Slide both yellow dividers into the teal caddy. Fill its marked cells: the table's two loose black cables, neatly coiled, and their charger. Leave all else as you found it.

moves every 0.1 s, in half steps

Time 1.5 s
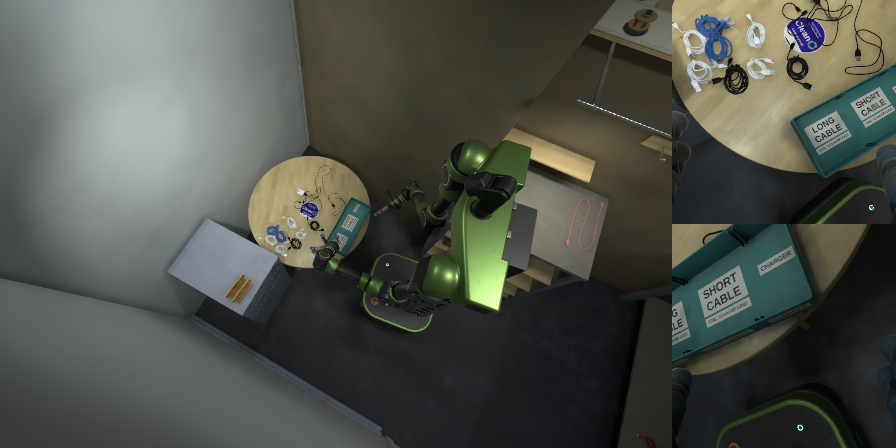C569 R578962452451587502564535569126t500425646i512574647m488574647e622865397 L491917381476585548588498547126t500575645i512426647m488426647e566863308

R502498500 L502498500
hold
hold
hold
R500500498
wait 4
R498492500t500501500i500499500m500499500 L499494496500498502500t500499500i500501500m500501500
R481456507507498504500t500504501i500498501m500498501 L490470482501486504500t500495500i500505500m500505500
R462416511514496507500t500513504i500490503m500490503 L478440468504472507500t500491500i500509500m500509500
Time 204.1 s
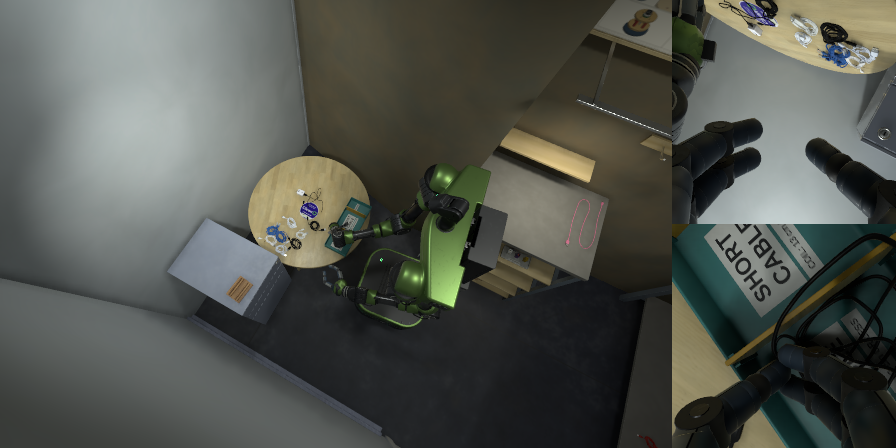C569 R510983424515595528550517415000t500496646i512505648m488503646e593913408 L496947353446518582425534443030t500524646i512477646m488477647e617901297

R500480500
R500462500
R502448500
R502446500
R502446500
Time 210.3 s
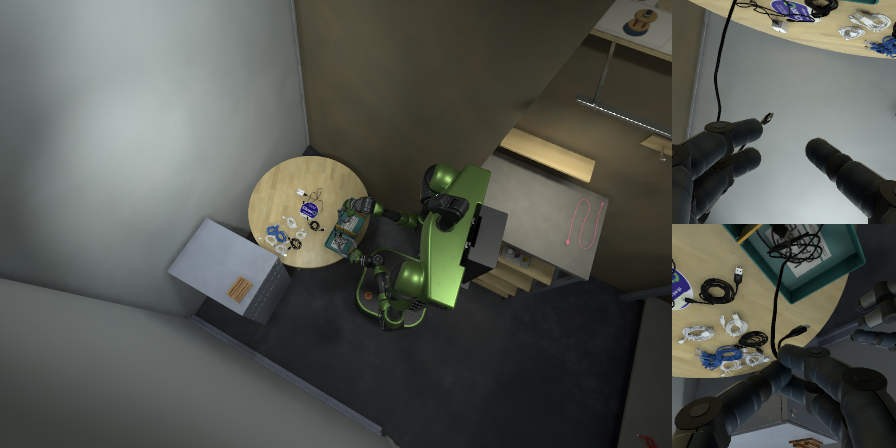C569 R512931421457586474552500415000t500496645i512505648m488503646e625914409 L515951394437509577425518436030t500524646i512477646m488477647e573911283

L494500510499504515500t500499500m500501500
L489500521496506528500
L484500528497510538500t500495498i500503499m500503499
L485500530495512540500t500498500i500503500m500502500
L487500530496512542500t500496499m500503499
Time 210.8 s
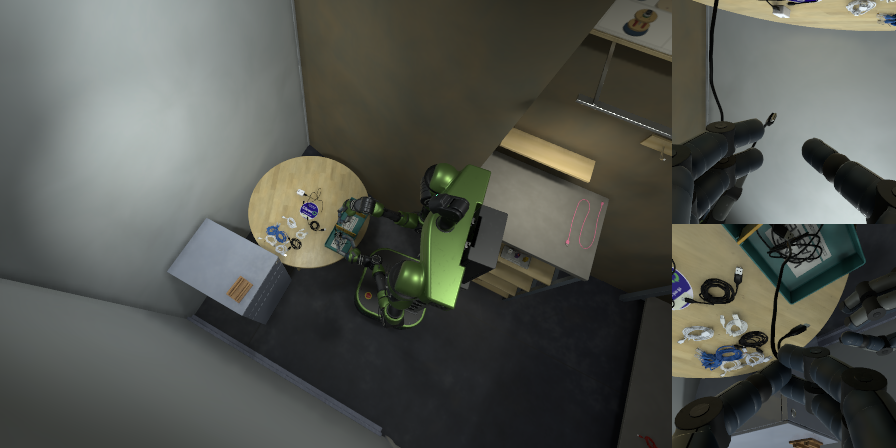C569 R512931421457586474552500415000t500496645i512505648m488503646e625914409 L513951398440499580420503440025t500521645i512479646m488479646e573913288

L487500530496512542500t500500501m500501501
L485500532497512540500t500497499i500502499m500503499
L483500533498512535500t500501500i500501500m500500501
L483498533498508525500t500501500
L483496533t500502501
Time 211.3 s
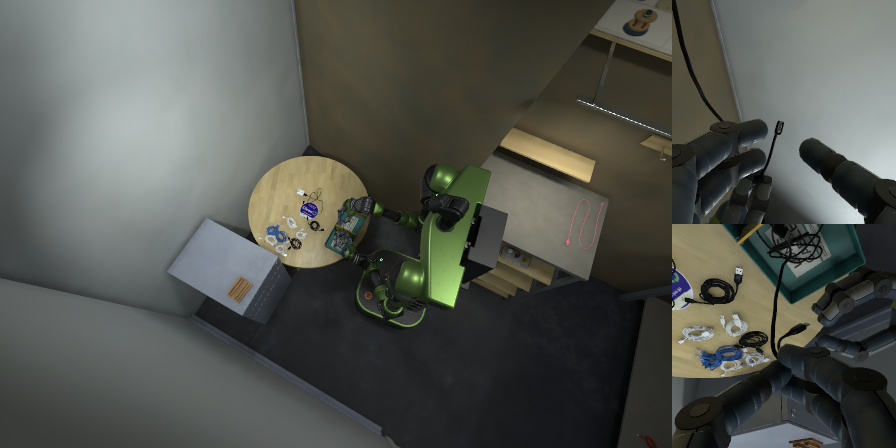C569 R512931421457586474552500415000t500496645i512505648m488503646e625914409 L510951405449486585418479447023t500520645i512480646m488480647e573914299

L481494533
L481492531
L487494522
hold
hold
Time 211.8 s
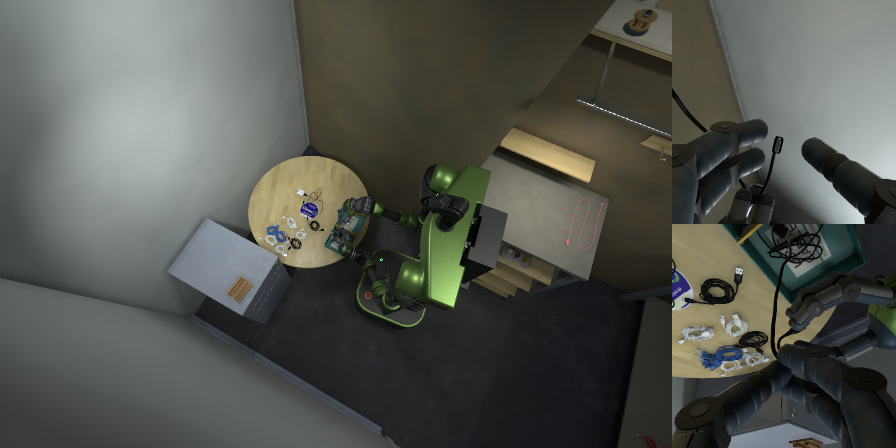C569 R512931421457586474552500415000t500496645i512505648m488503646e625914409 L506950411450485585418477447024t500521646i512480646m488480647e571915304

Lt500496500i500503500m500505499
Lt500495500i500504500m500506499
Lt500495500m500506500
Lt500495500i500504500m500505500
Lt500495500i500504500m500505500
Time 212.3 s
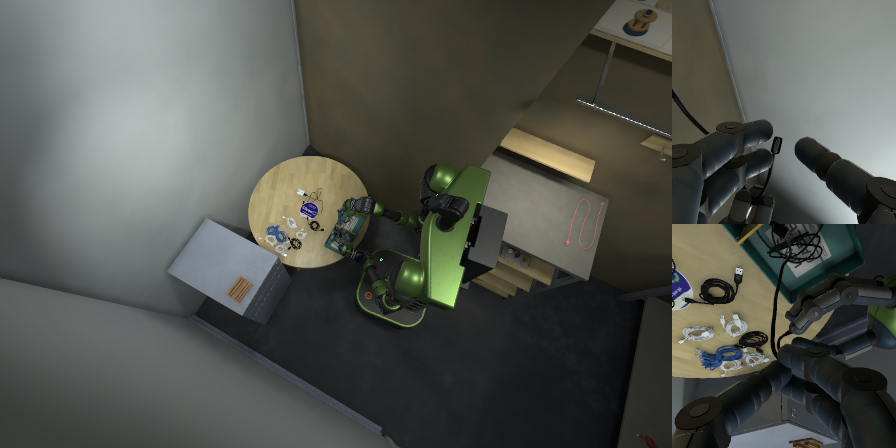C569 R512931421457586474552500415000t500496645i512505648m488503646e625914409 L506950411449485585418477447015t500516646i512484646m488485647e571915304

Lt500495500i500504500m500505500
Lt500495500i500504500m500505500
Lt500495500i500504500m500505500
Lt500495500i500504500m500505500
Lt500495500i500504500m500505500
